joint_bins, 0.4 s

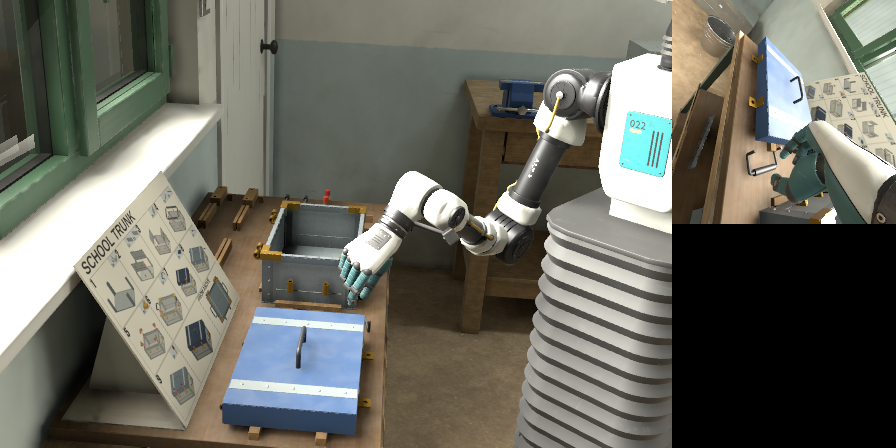R joints 9 14 118 4 -81 -10, 480 -318 86, 10 -27 -96, 99 16 6, 13, tips 15 27 124, 15 67 125, 7 44 74, -10 40 66, -22 39 59. Torso joints 311. Base. Camera 1439 550 765, -66 -65 -38, -71 70 4

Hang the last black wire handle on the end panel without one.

116 148 134 160 151 84 35 128 128 128 128 128 128 128 128 128 128 128 128 128 128 128 128 128 128 128
